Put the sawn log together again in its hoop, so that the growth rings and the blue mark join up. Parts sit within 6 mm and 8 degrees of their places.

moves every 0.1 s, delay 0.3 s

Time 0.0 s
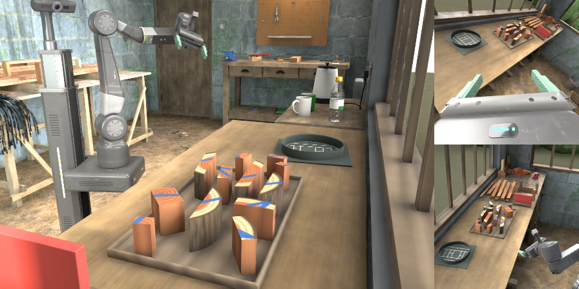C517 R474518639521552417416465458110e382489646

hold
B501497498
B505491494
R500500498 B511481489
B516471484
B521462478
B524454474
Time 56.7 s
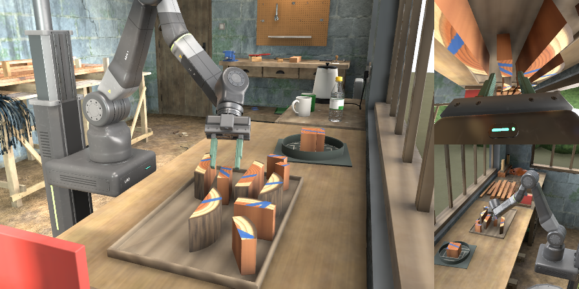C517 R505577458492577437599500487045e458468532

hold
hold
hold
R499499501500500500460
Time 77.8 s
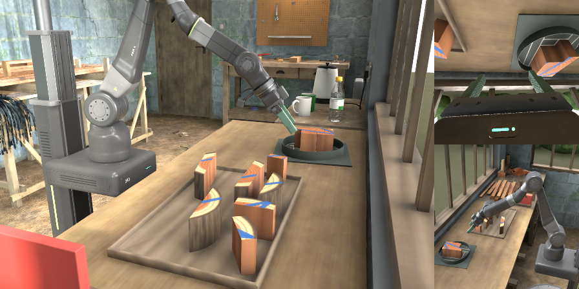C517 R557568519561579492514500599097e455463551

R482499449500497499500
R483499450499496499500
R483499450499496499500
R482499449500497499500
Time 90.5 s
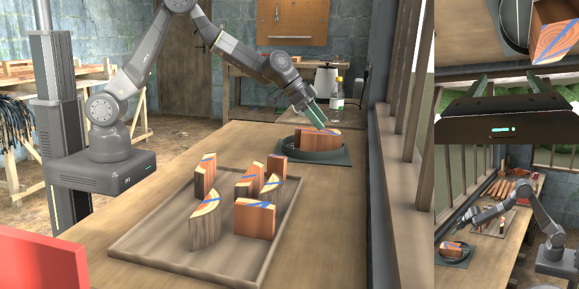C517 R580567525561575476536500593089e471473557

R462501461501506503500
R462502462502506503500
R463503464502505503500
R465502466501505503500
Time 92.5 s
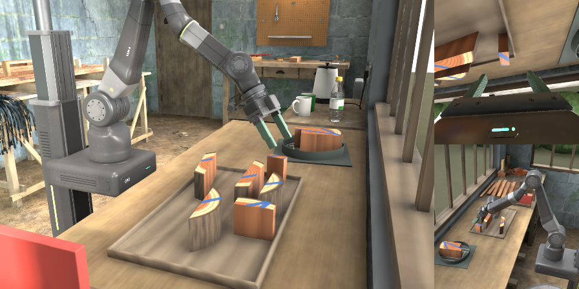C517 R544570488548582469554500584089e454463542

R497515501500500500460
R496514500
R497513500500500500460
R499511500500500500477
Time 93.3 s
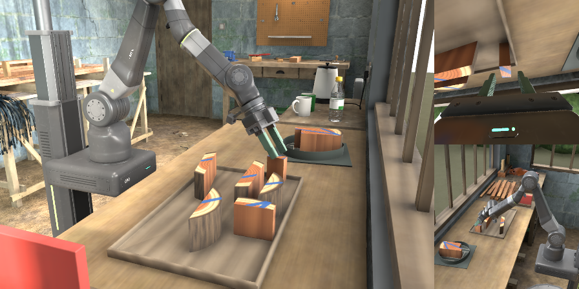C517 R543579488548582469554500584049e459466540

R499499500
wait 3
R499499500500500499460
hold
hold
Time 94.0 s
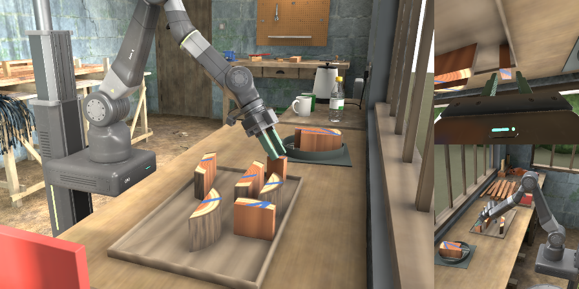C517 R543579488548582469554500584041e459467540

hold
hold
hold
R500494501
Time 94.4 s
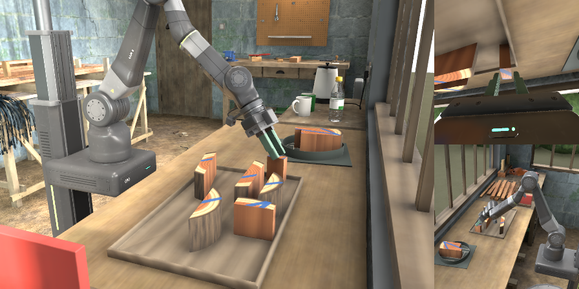C517 R543579488549582469554499584022e459467540

R500485501
R499473501
R498462500
R500458502500499501500
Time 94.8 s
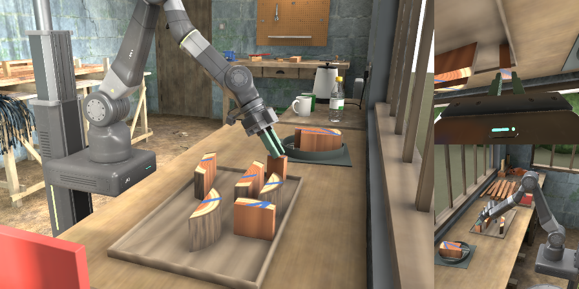C517 R543578488549582469554499584021e459466540

R502459506500496501500
R506466513500490500500
R509475522500483500500
R513484530500477500500
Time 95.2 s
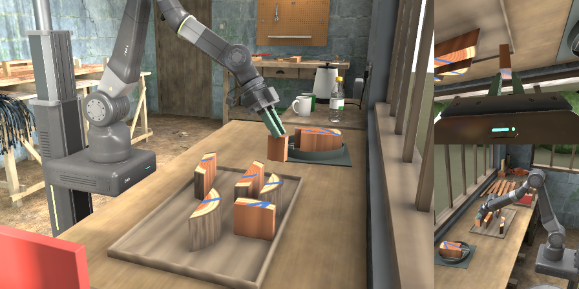C517 R543563489548582470553500585021e451462543

R515492535500473500500
R515496537500471500500
R515498538500470500500
R515499539501470500500
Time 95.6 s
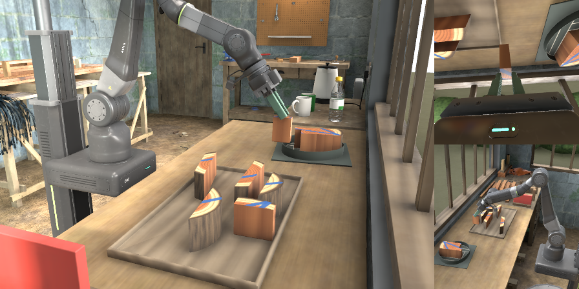C517 R548553499555582484528500596021e445459546

R514500539501470500500
R513500539500470500500
R513499538500470500500
R513500538501470500500
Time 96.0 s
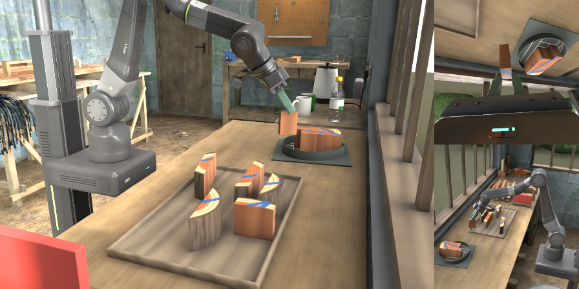C517 R554553515556582509485500599021e447460547

R512500538501470500500
R511502538500470500500
R511504537500470500500
R511507535501471500500
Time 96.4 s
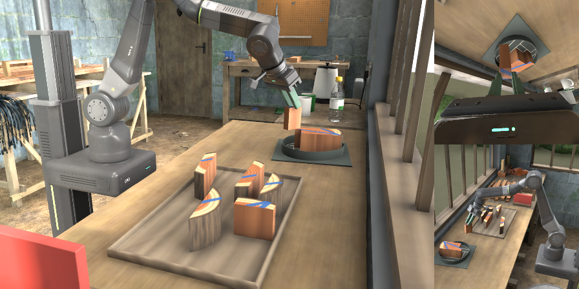C517 R560553531547582532444499583021e454463546

R510508533501472500500
R508507529501476500500
R506505524501481500500
R504504517500486500500
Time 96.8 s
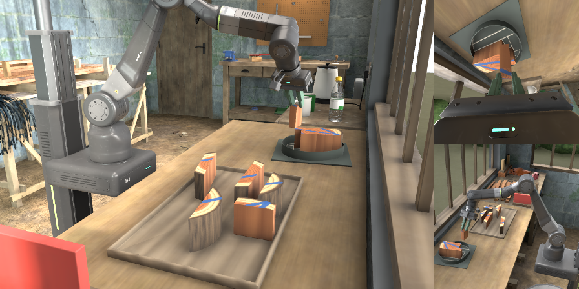C517 R565555547528582549414499551021e466469547

R503503511500491500500
R501502506500495499500
hold
hold
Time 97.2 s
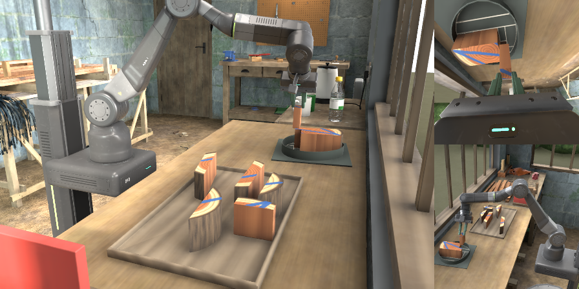C517 R568558556514582555404498527021e475476549

hold
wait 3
R499499499
hold
hold
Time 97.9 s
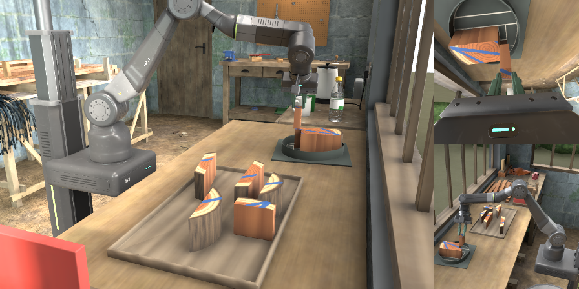C517 R569558557513582556403499525021e476477549

hold
R499503500
R499509500
R499516500
R499520500
R499522500
R500523500
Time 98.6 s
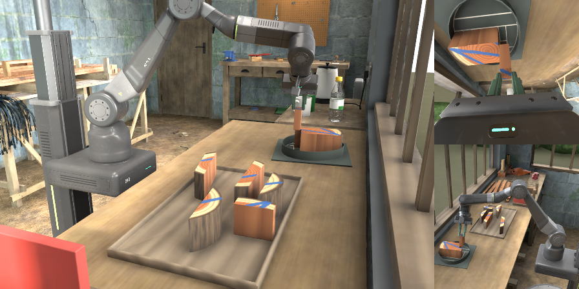C517 R569560557513582556403499524021e477478549

R501522501
R501519501
R500513501
R499508500
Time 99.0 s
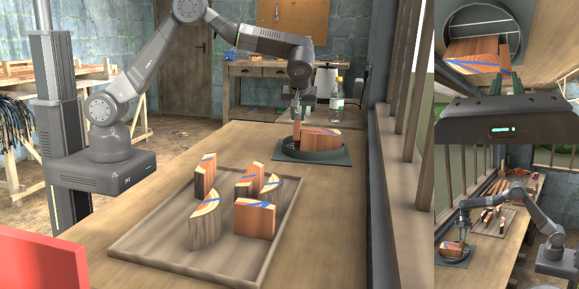C517 R569570557513582556403499525021e480481549

R499505500
R499504500
hold
hold
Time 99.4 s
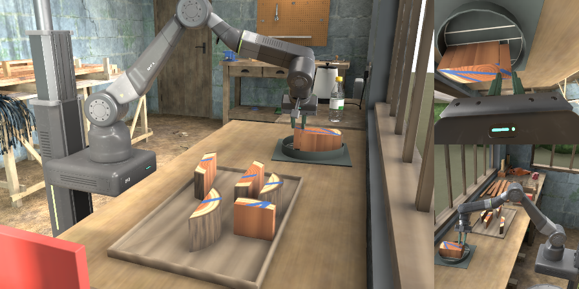C517 R569576558513582556403499525021e482483548

hold
R499499500500500500510
R499499500500500500509
hold
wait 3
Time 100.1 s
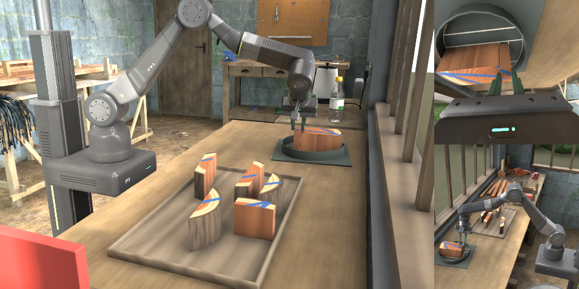C517 R569578558513582556403499525021e483484548

R499493500
R499483500
R498477497
R496477491498500501500
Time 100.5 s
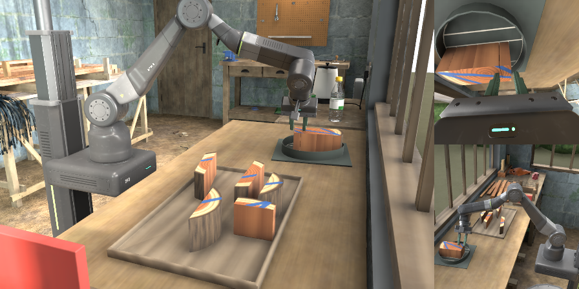C517 R569578558513582556403499525030e483484548

R492483480495500501500
R488492468492500502500
R484499457490501503500
R482501449488501503500
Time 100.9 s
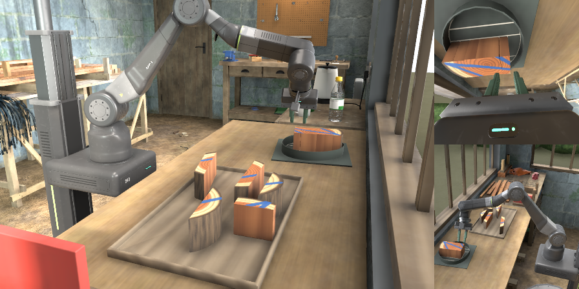C517 R569569555513583554403499525030e479480548

R479501444486501503500
R479501444486500504500
R479501443486500504500
R479501443486501504500
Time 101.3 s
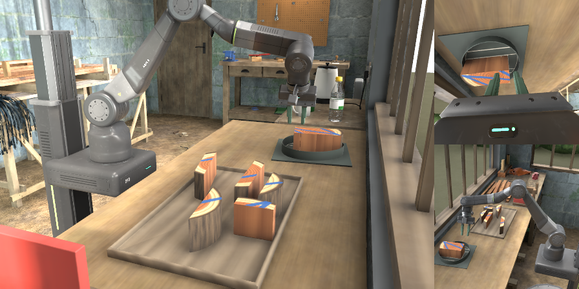C517 R562568536510591540403499526030e476478543

R479500444486501504500
R479500444486501504500
R479500443486501504500
R479500443485501504500
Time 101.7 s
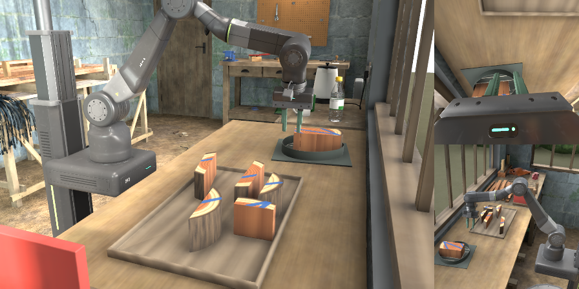C517 R554569511505598521404499527030e473477538

R480500443485501504500
R480500444486500504500
R479500444486500504500
R479499443486501504500
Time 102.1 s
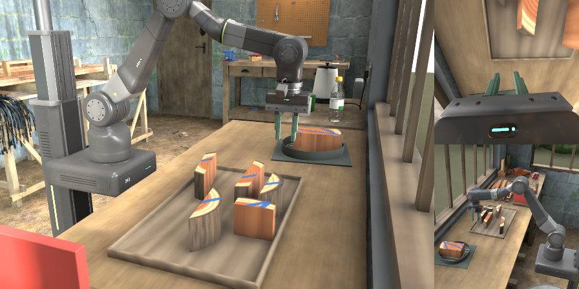C517 R546569490500600503404499528030e472477533

R479498443486501504500
R480499444486501504500
R479500444485501504500
R479500444485501504500
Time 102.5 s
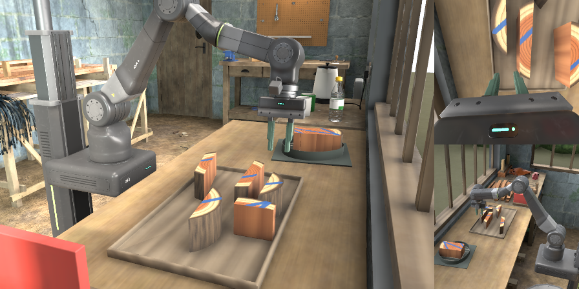C517 R538569466494598484404499530030e471479527

R480500446486501504500
R481501448487501504500
R484501454488500504500
R486501463490500503500
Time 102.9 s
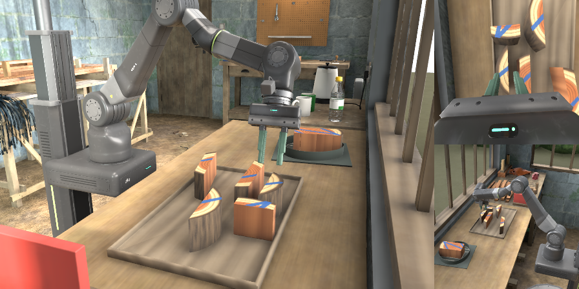C517 R529569441488593464405500531030e471482519

R490500474493500502500
R493500484495500501500
R496499492
hold
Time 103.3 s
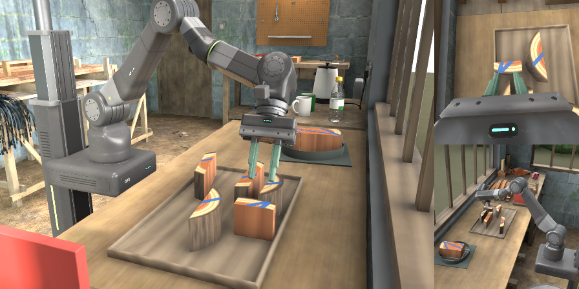C517 R522570421483585450405500532030e472487511

hold
R500499501
hold
R499500501500500500540
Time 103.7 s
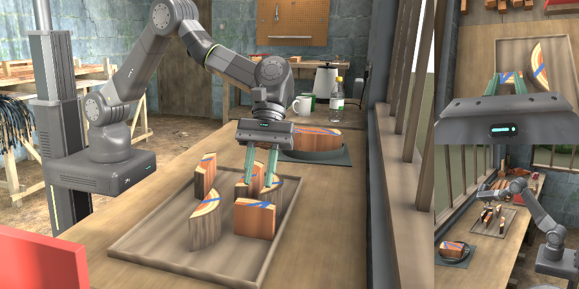C517 R520570416482582446405500532030e471488509

R498502501500500500540
R498505501500500500540
R498507501499500500540
R498507502499500500535
R498507502
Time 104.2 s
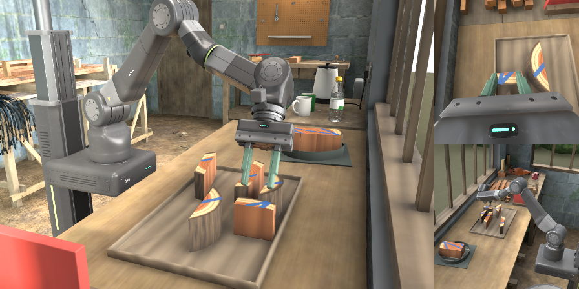C517 R520571416482582446405500532051e472488509

R499507501
R499508501
R500510501
R500513501
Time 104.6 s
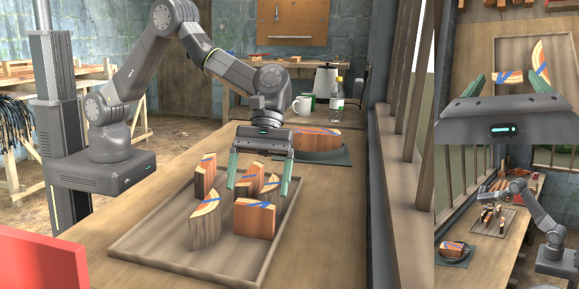C517 R520574417482582445405500532097e472489509

R500514501
R499514501
R499511501
R499508501
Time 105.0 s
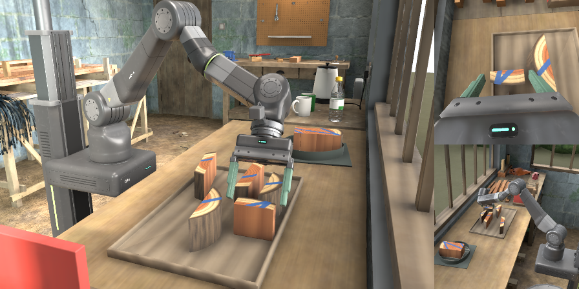C517 R520579417482582445405500532097e473491508

R499504501
hold
hold
hold
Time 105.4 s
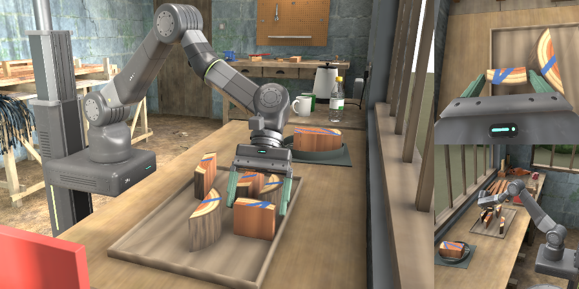C517 R520584416482582445405500532097e474493507

hold
hold
R500498502
hold
R500499502
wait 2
R499499501500500500460
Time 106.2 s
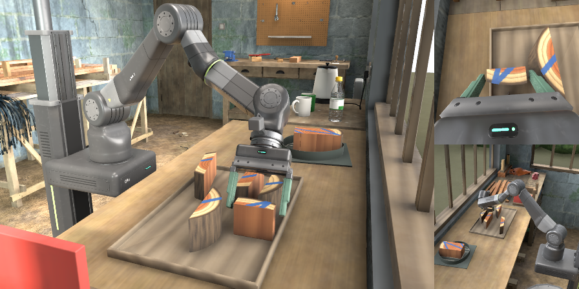C517 R520584417482582445405500532097e474493507

R499499501500501500460
R500498501500501500460
R500499501500500500500
R499499501500499500460
R499499501500500500490
R499497501500500500490
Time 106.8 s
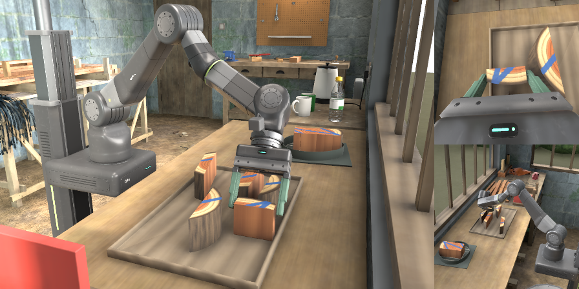C517 R520584417481582446405500533079e475493507

R500489501500500500490
R500478501
R500467501
R499459502
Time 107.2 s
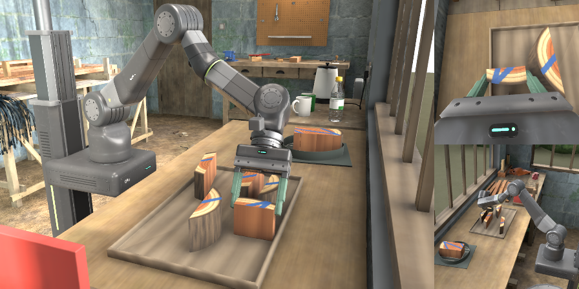C517 R520584417481582446405500532079e474493507

R501456507500498500500
R503461513500496500500
R507470524500492500500
R511479535500488500500
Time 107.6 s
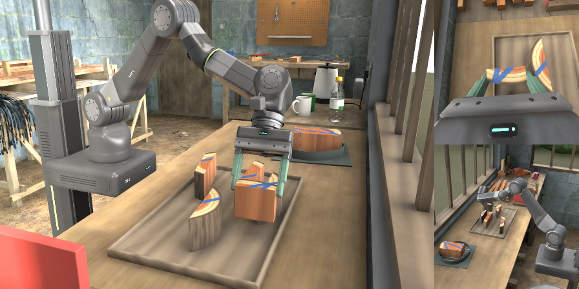C517 R520569417482582446405500532079e470486511

R514487546499485500500
R515494551500484500500
R516498553500483500500
R516499553500483500500
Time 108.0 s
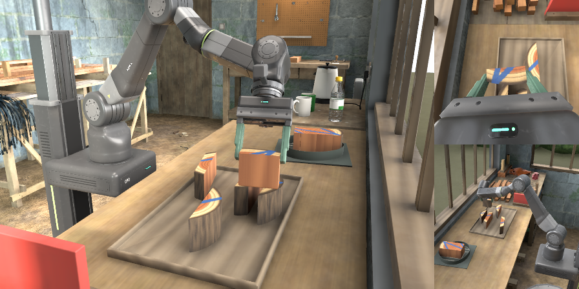C517 R523559426488582444402500521079e467479517

R516499553500482500500
R516499553501482500500
R516499554501483500500
R516499554500483500500
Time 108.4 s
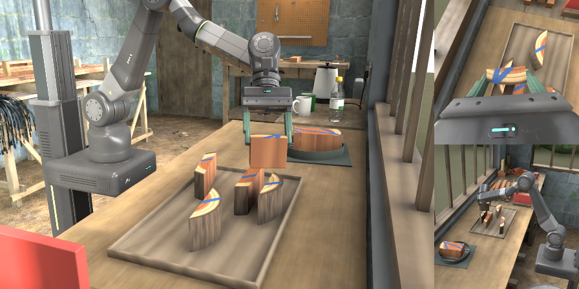C517 R530558448502582442400500496079e462471530

R516499553500482500500
R516499553501482500500
R515499554501482500500
R515499554500482500500
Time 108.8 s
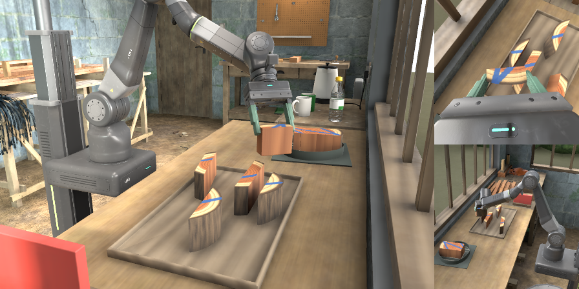C517 R537557471516582445404499471079e457465541

R515499554500483499500
R516499554501483499500
R516499554501482500500
R515499554500482500500
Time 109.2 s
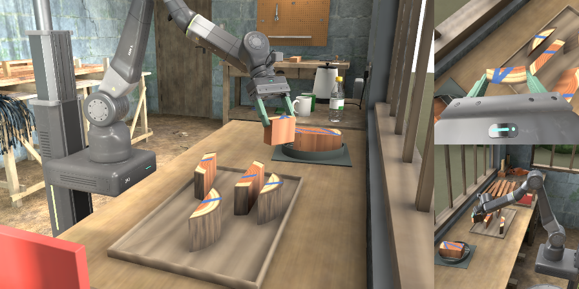C517 R544557494530582451416499446079e453462549

R515499554500482500500
R514500554500482500500
R515503554501482500500
R514506554501483500500
